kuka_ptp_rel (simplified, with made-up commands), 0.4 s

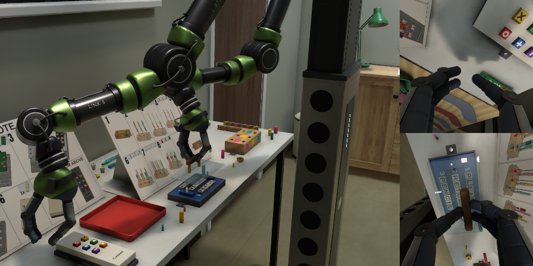R joints -64 18 71 37 -104 72, 225 226 110, 0 -1 -100, 100 -6 0, 9, tips 0 -12 145, 12 13 147, -12 14 146. L joints 61 30 49 -27 -95 -28, 301 753 92, 6 34 -94, -89 -40 -21, 18, tips 0 18 146, 12 -17 147, -12 -16 146. Torso joints 762. Base. Camera -381 1338 604, 44 -84 -31, -88 -47 1

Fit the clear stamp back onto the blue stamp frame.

R: PTP_REL {A1 -0.26, A2 1.47, A3 -3.79, A4 -0.44, A5 1.12, A6 -2.17}
R: GRIP(0.0)
L: PTP_REL {A1 -0.07, A2 -0.06, A3 0.09, A4 0.01, A5 -0.07, A6 0.04}
L: GRIP(18.0)
